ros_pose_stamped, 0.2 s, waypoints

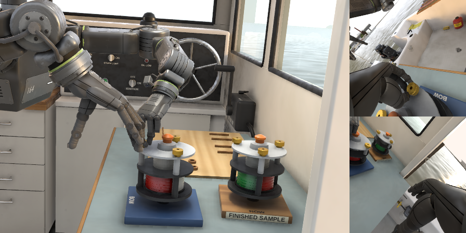R 425 -442 267, 0 1 -100, 94 34 0, 81, tips 13 -10 103, 18 89 104, 3 90 105, -11 90 102, -24 88 86. L 431 -105 173, 0 -2 -100, 42 91 -1, 2, tips 4 -38 100, 21 -57 106, 5 -47 104, -9 -36 47, -18 -35 42. Base. Camera 596 -1067 467, -10 97 -23, 99 12 7
right_pose: {position: {x: 0.4252, y: -0.4420, z: 0.2671}, orientation: {x: -0.575, y: -0.818, z: -0.002, w: 0.003}}
right_gripper: {position: 0.0806}
right_thumb: {thumb_x: 0.0125, thumb_y: -0.0104, thumb_z: 0.1033}
right_index: {index_x: 0.0177, index_y: 0.0890, index_z: 0.1043}
right_middle: {middle_x: 0.0033, middle_y: 0.0896, middle_z: 0.1053}
right_ring: {ring_x: -0.0105, ring_y: 0.0899, ring_z: 0.1022}
right_little: {little_x: -0.0237, little_y: 0.0878, little_z: 0.0858}
left_pose: {position: {x: 0.4309, y: -0.1048, z: 0.1726}, orientation: {x: 0.213, y: 0.977, z: -0.008, w: 0.002}}
left_gripper: {position: 0.0018}
left_thumb: {thumb_x: 0.0036, thumb_y: -0.0375, thumb_z: 0.0997}
left_index: {index_x: 0.0209, index_y: -0.0565, index_z: 0.1058}
left_middle: {middle_x: 0.0049, middle_y: -0.0473, middle_z: 0.1041}
left_ring: {ring_x: -0.0085, ring_y: -0.0358, ring_z: 0.0472}
left_little: {little_x: -0.0181, little_y: -0.0350, little_z: 0.0424}
base: {forward: 0.0000, left: 0.0000, turn_left: 0.000}

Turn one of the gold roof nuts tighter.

right_pose: {position: {x: 0.4235, y: -0.4403, z: 0.2686}, orientation: {x: -0.575, y: -0.818, z: -0.002, w: 0.002}}
left_pose: {position: {x: 0.4250, y: -0.1017, z: 0.1730}, orientation: {x: 0.217, y: 0.976, z: -0.004, w: 0.000}}
left_gripper: {position: 0.0003}
left_thumb: {thumb_x: 0.0065, thumb_y: -0.0415, thumb_z: 0.0988}
left_index: {index_x: 0.0199, index_y: -0.0516, index_z: 0.1050}
left_middle: {middle_x: 0.0044, middle_y: -0.0451, middle_z: 0.1031}
left_ring: {ring_x: -0.0089, ring_y: -0.0353, ring_z: 0.0470}
left_little: {little_x: -0.0178, little_y: -0.0350, little_z: 0.0423}
